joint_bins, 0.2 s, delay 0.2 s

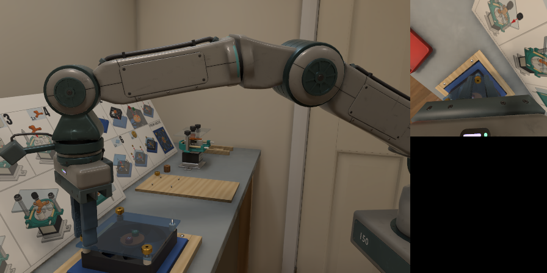R joints -11 58 -8 44 7 79 150, 745 94 74, 0 0 -100, 57 -82 -1, 25. Torso joints 405. Base. Camera 608 586 341, -10 -97 -22, -100 10 2

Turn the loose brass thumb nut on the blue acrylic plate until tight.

134 128 144 128 114 128 49 57 128 128 128 128
